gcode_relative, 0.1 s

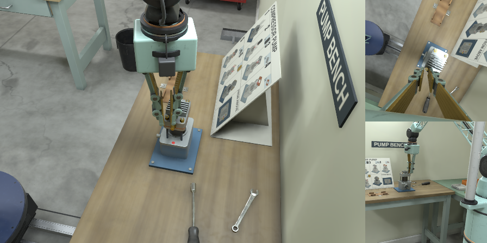R 895 125 187, 0 0 -100, 95 30 0, 15. Base. Camera 1027 -374 725, -12 67 -74, 98 20 2

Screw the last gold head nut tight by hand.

G91 G1 X0.8 Y0.6 Z0.2 A0.0 B0.0 C1.4 S15.3
